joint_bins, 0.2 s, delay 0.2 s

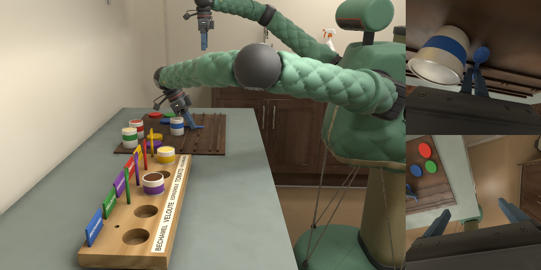R joints 133 46 -109 103 -60 97 -127, 703 -233 294, 0 0 -100, 0 -100 0, 110. L joints 110 35 -112 96 128 -94 54, 728 135 27, -47 1 -88, 0 -100 -1, 7. Torso joints 476. Base. Camera 595 1368 429, 7 -94 -34, -100 -7 -1

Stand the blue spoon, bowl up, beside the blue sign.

128 128 128 128 128 128 128 255 132 129 129 131 129 128 129 0 129 128 128 128
